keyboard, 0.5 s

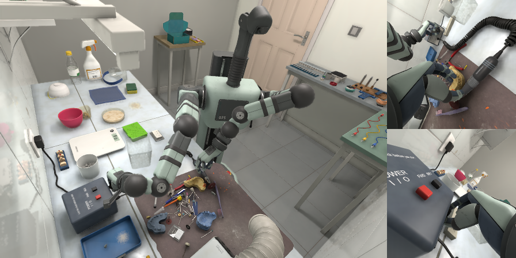R -233 681 464, -28 95 13, -60 -28 75, 10, tips 12 24 104, 12 56 106, 5 37 58, -8 34 52. L 122 669 571, 8 99 -14, 89 0 46, 30, tips 13 -18 105, 20 -61 105, 5 -60 105, -8 -34 56. Base. Camera 728, 7 62 78, 99 -11 0

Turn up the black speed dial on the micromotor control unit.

R> a2 w1 k5 l4 x10 middle 0 1 -4 ring 0 1 -4 L> x1
